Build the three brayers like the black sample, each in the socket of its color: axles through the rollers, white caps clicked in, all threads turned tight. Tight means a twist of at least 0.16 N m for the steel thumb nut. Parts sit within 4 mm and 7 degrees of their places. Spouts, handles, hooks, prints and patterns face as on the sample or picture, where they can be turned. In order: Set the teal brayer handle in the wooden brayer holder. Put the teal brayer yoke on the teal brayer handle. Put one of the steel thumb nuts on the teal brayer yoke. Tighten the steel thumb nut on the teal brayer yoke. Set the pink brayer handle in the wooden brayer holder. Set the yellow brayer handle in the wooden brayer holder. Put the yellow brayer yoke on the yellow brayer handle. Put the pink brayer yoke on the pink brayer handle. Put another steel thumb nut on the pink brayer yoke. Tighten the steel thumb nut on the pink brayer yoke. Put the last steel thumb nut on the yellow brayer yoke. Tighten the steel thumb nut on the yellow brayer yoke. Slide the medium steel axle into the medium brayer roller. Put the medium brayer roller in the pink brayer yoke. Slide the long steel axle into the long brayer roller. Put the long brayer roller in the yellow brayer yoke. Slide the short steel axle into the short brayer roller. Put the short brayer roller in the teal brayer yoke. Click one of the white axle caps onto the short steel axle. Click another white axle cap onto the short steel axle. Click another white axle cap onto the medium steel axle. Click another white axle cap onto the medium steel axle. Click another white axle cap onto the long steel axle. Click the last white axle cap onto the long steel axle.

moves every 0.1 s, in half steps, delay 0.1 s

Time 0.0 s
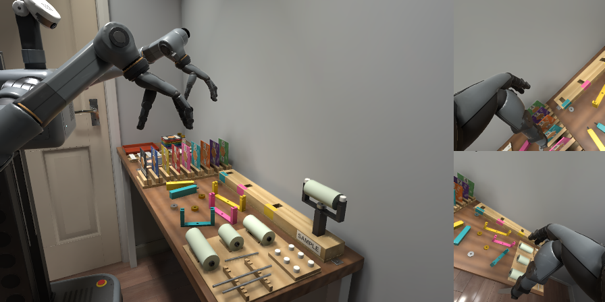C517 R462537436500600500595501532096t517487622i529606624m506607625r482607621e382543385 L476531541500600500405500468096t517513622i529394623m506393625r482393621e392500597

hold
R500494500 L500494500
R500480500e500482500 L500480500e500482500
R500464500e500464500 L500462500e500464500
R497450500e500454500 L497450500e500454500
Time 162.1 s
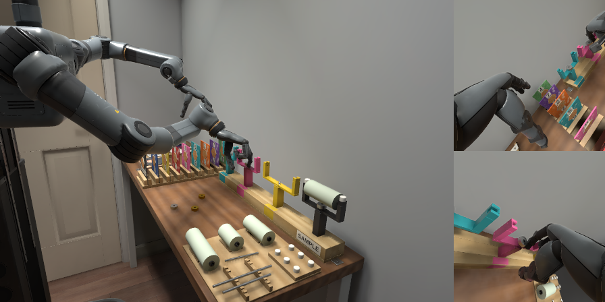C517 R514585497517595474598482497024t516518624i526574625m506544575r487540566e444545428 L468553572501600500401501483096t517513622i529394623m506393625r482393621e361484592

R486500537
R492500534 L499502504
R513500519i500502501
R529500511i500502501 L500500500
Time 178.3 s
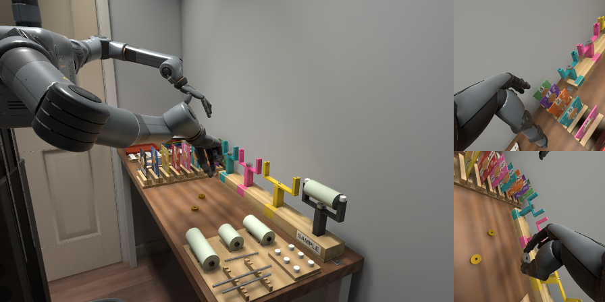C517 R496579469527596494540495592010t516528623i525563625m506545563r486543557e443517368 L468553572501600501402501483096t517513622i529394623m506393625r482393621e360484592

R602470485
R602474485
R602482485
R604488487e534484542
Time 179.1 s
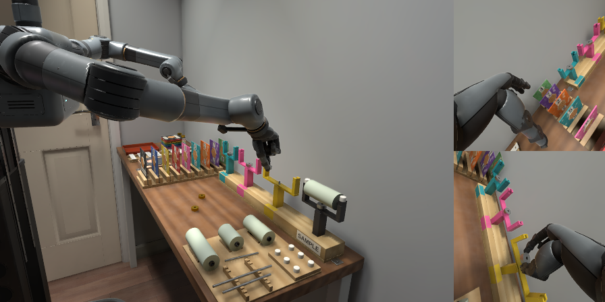C517 R540575464527596494540495591010t516528623i525563625m506545563r486543557e456512385 L468553572501600501402501483096t517513622i529394623m506393625r482393621e360484592

R525530496
R508520499
R501510498
hold
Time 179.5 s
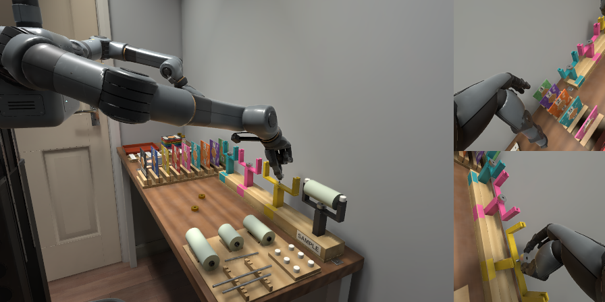C517 R545581463527596494540495591010t516528623i525563625m506545563r486543557e457514388 L468553572501600501402501483096t517513622i529394623m506393625r482393621e360484592

hold
hold
R498502499
R497504500
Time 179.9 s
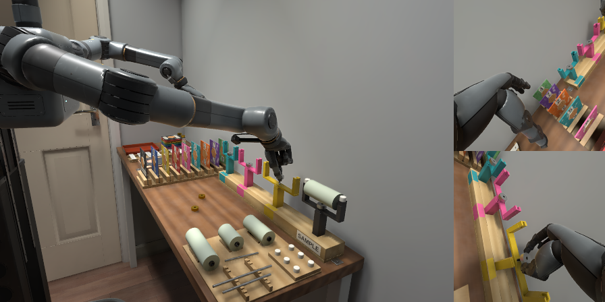C517 R545581463527596494540495591010t516528623i525563625m506545563r486543557e457514388 L468553572501600500402501483096t517513622i529394623m506393625r482393621e360484592

R497506500
R499508502
R500510500
R500510500
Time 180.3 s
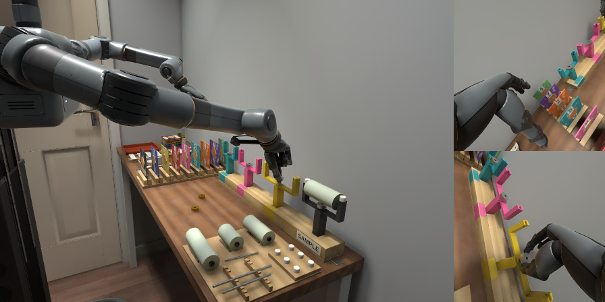C517 R544583463527596493540495591010t516528623i525563625m506545563r486543557e457515389 L468553572501600500402501483096t517513622i529394623m506393625r482393621e360484592

R500510500
R498508499
R498506499
R500500500
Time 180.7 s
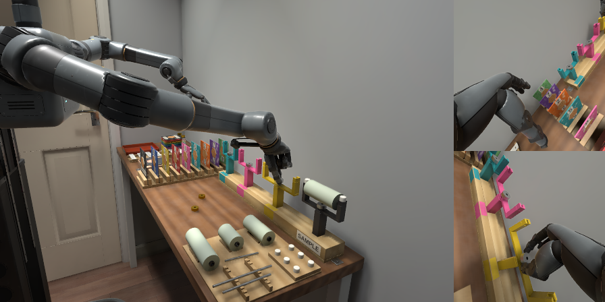C517 R544584463527596494540495591010t516528623i525563625m506545563r486543557e457515389 L468553572501600500402501483096t517513622i529394623m506393625r482393621e360484592

hold
R500500500
hold
hold
hold
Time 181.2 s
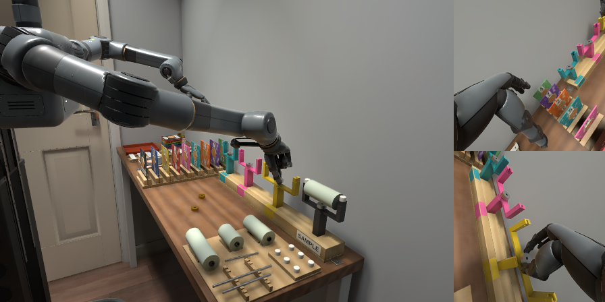C517 R544584463527596494540495591010t516528623i525563625m506545563r486543557e457515389 L468553572501600500402501483096t517513622i529394623m506393625r482393621e360484592

R501502498500516500500
R501502498500532500500
R499502502500538500500
R500502500500538500500
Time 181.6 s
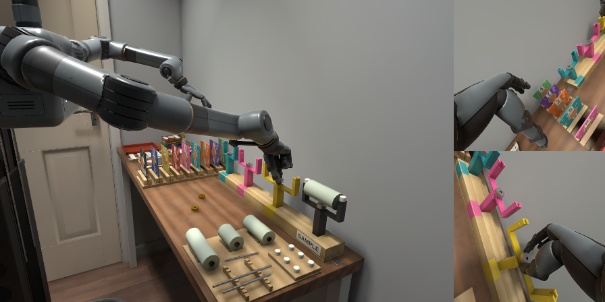C517 R544584463525596489556495583010t516528623i525563625m506545563r486543557e456518389 L468553572501600500402501483096t517513622i529394623m506393625r482393621e360484592

R500502500500538500500
R502500501498538499500t504511498
R502500501498538499500
R500500500501538498500
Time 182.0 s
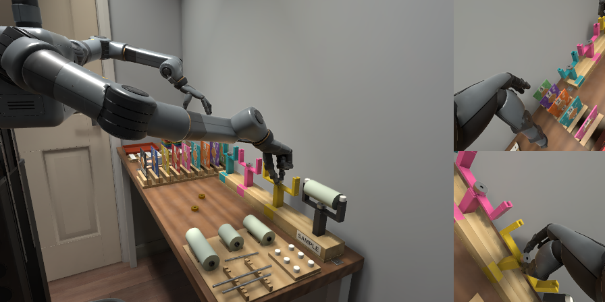C517 R545584463522596482577495564010t517528624i525563625m506545563r486543557e455523391 L468553572501600501402501483096t517513622i529394623m506393625r482393621e360484592

R500500500501538498500
R500502500500538500500
R502502501497538500500
R502500501497534500500
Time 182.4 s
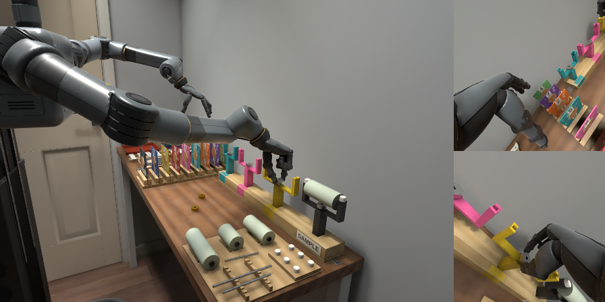C517 R545584463516596477592494540010t517528624i525563625m506545563r486543557e455526397 L468553572501600501402501483096t517513622i529394623m506393625r482393621e360484592

R499500502500522500500
hold
hold
Rt501508498i499492497
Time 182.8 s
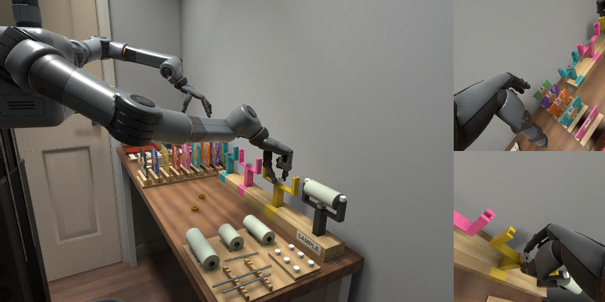C517 R544584463514596475595494531010t517528624i525563625m506545563r486543557e456527399 L468553572501600500402501483096t517513622i529394623m506393625r482393621e360484592

R500502500t501503499i500497499
Rt500499500i500501500
Rt500499500i500501500
Rt500498500i500502500
Rt500497500i500502500
Rt501494500i501506500m500500502r500499502
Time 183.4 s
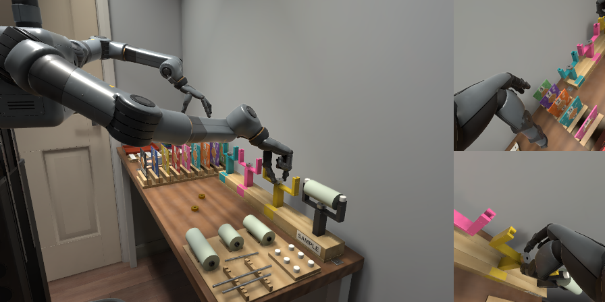C517 R544584463514596475595494531014t516525624i525566625m506545563r486543557e456527399 L468553572501600500402501483096t517513622i529394623m506393625r482393621e360484592

Rt501492500i501509500m500499506r500499505
Rt501494500m500498507r500499505
Rt500497500m500499508r500499505
Ri500501500m500500506r500499505
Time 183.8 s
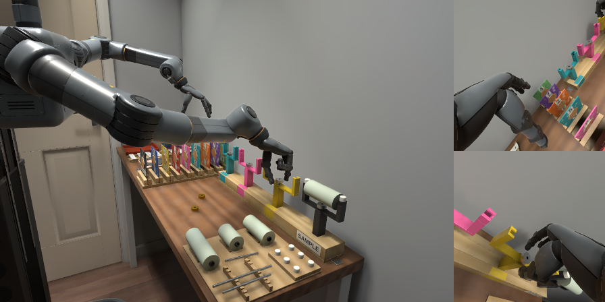C517 R544584463514596475595495531024t517518624i526574625m506543570r487541562e456527399 L468553572501600500402501483096t517513622i529394623m506393625r482393621e360484592

Rr500499505
hold
Rm500500501
hold
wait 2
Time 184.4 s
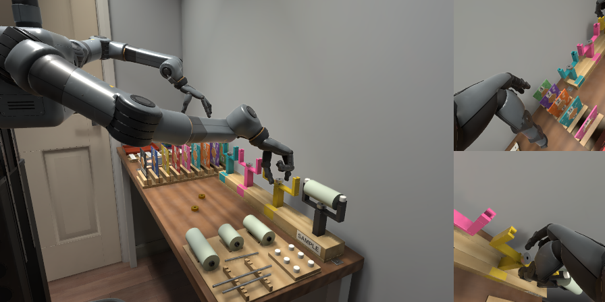C517 R544584463514596475595494531025t517518624i526574625m506544575r487540567e456527399 L468553572501600500402501483096t517513622i529394623m506393625r482393621e360484592

R498502496502504494500
R495504489507510488500
R492506474508512486500e486510468
R486506465508510486500e483506458
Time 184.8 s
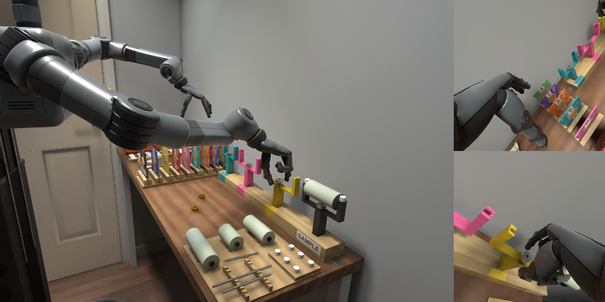C517 R544585461519596478596487525024t517518624i526574625m506544575r487540567e454529396 L468553572501600500402501483096t517513622i529394623m506393625r482393621e360484592

R476504472504506491500
R466502485
R465500490
R467502491
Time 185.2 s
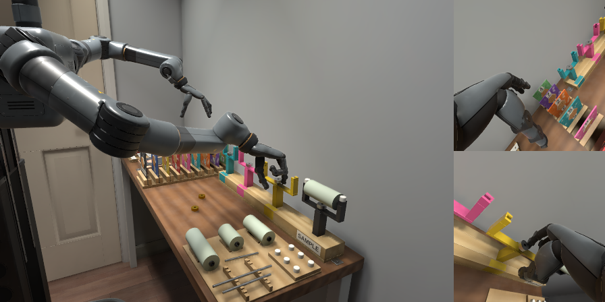C517 R538585456523595479596482522026t517518624i526578625m506544575r487540567e450530388 L468553572501600501402501483096t517513622i529394623m506393625r482393621e360484592

R475500507i500495500
R484500525
R486500537i500496499
R487502542
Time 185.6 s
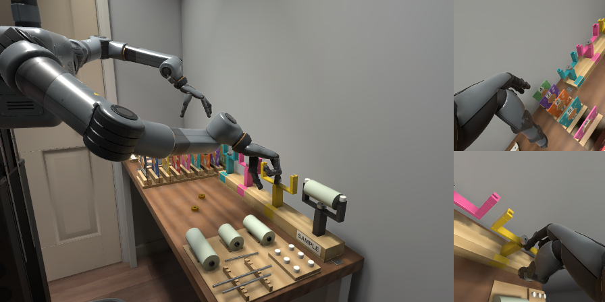C517 R534585458522595479596482522023t517518624i526571625m506544575r487540567e450531388 L468553571501600501401501483096t517513622i529394623m506393625r482393621e361484592

R506502529i500502500 L501502506
R524500515
R531498508i500502501 L500498497
R530498507i500503501
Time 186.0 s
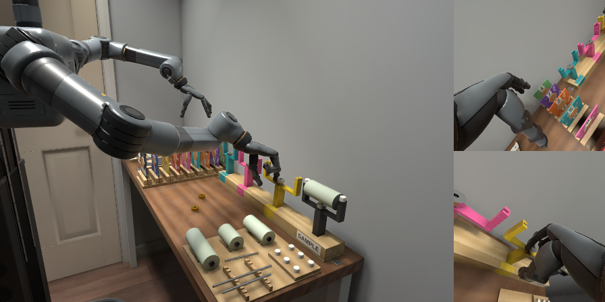C517 R537585464522595479596483523023t517518624i526571625m506544575r487540567e452532394 L467553573501600500402501482096t517513622i529394623m506393625r482393621e360484592

R520500493
R513500475i501505500 L503502500
R514500463e500490480
R515502456 L501498496
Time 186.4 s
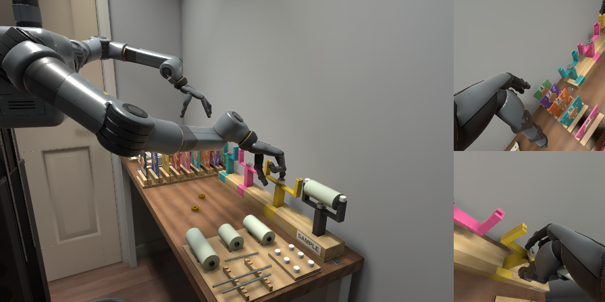C517 R541585462522595479596483524027t517518624i526579625m506544575r487540567e452530393 L468553573501600500402501482096t517513622i529394623m506393625r482393621e360484592

R499500464
R475500484i500497500
R467500491
R468500496i500494500 L496502505
